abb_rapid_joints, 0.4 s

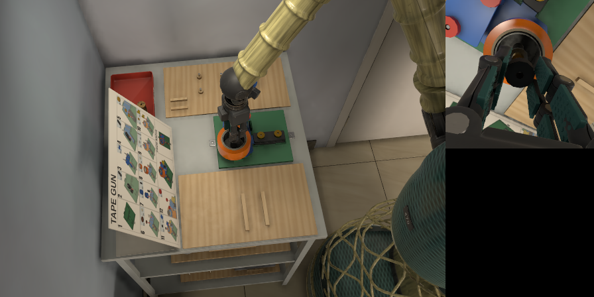R joints 153 19 -3 122 -30 -32 -4, 611 -342 143, 1 0 -100, -32 95 0, 31. Torso joints 662. Base. Camera 682 320 1286, -2 -46 -89, -100 7 -1
MoveAbsJ [152.6,19.2,-2.8,121.6,-30.0,-32.2,-4.2], vmax, fine, tool0;
g_MoveTo 31.0;
Set_torso [661.9];
Set_base [0.0,0.0,0.0];

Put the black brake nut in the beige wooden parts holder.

MoveAbsJ [152.8,13.4,-3.0,124.5,-22.5,-28.3,7.6], vmax, fine, tool0;
g_MoveTo 21.0;
